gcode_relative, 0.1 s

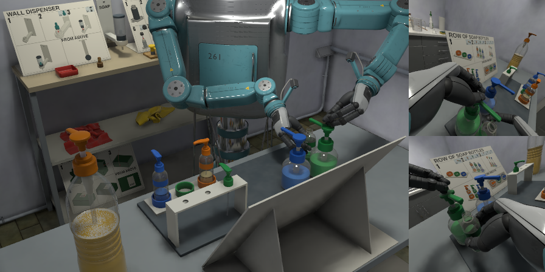R 387 276 77, 20 80 -56, 97 -26 -2, 31, tips 15 22 124, 23 68 125, 6 69 126. L 422 322 181, 22 -79 -57, -97 -26 -1, 0, tips 17 -42 124, 24 -52 125, 6 -47 123. Base. Camera 1510 220 707, -86 -19 -48, -21 98 -2

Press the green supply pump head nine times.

T1 G91 G1 X0.0 Y0.0 Z0.0 A0.0 B0.0 C0.0 S16.3
T2 G91 G1 X0.7 Y-0.2 Z-7.4
